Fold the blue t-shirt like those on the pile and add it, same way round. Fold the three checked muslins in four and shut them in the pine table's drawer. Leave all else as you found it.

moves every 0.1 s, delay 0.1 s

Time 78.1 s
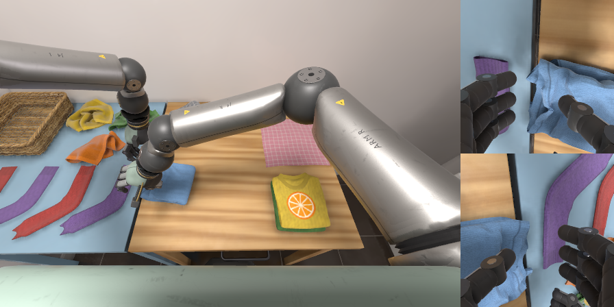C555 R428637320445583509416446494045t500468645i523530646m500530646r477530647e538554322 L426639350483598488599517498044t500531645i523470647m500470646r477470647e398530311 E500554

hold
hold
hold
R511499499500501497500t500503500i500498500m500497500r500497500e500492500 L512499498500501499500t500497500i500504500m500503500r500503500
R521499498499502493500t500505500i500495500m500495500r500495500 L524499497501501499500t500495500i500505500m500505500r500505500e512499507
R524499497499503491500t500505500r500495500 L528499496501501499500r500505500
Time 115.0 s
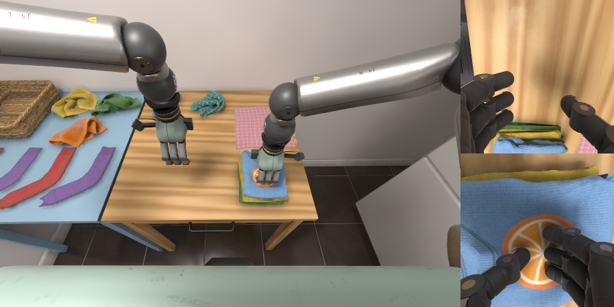C555 R531641333500600500499500400013t500484645i523514646m500515647r477515647e594534317 L464615338500600500501500600048t500534645i523468646m500468647r477468647e402518309 E500554

R500501499
R500502499
Rr500501500
R501501498
Ri500501501
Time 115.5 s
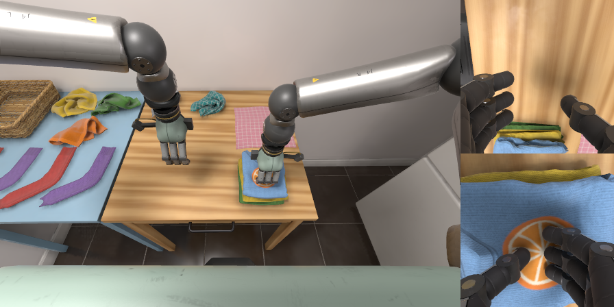C555 R531642333500600500499500400013t500484645i523514646m500515647r477515646e594535318 L464615338500600500501500600048t500534645i523468646m500468647r477468647e402518309 E500554

R500501499
R500501499
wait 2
R500487499i500503501r500502501
R501474499t500495499i500507500m500505499r500506500
R502469500t500492500i500510500m500508500r500508500
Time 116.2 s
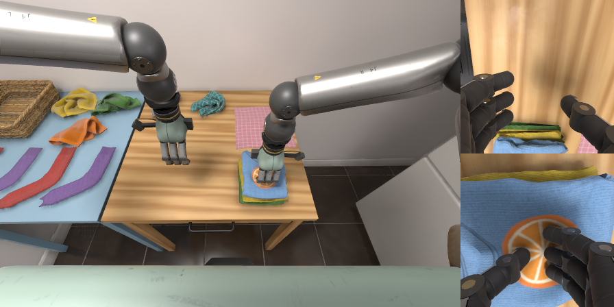C555 R531639333500600500499500400014t500483645i523516647m500515647r477516647e594534317 L464615338500600500501500600048t500534645i523468646m500468647r477468647e402518309 E500554

R504471500t500490500i500509500m500510500r500509500
R512476502t500493500m500507500r500506500
R521482505i500502500
R526483506
R526484506e518490486
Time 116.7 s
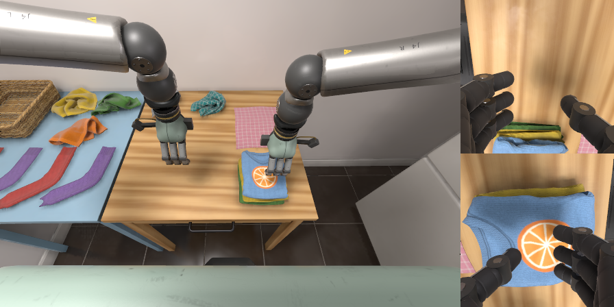C555 R538626334500600500499500400033t500474645i523525647m500525646r477525647e601526312 L464615338500600500501500600048t500534645i523468646m500468647r477468647e402518309 E500554

R526484506
R525485506
R526488505
R528491505
R529494505
